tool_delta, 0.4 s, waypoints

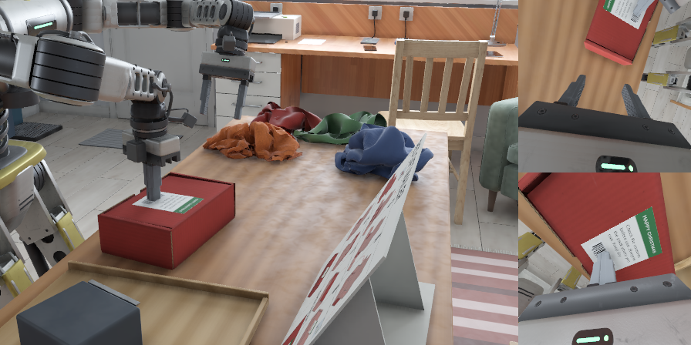R -201 447 1061, 0 100 0, 77 0 -64, 0. L -81 333 1246, -16 93 -33, -96 -7 26, 66. Base. Camera 534, 0 35 93, 100 -1 0

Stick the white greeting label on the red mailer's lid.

R499499497500500500500 L500500500 B500500500
